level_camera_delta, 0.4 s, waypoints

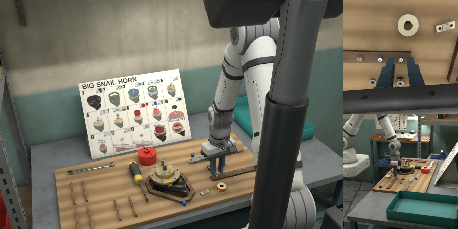R 148 791 986, 0 100 -1, -90 0 -44, 22. Base. Camera 1704, -1 50 87, 100 1 0

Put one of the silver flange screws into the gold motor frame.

R500511499500498500500
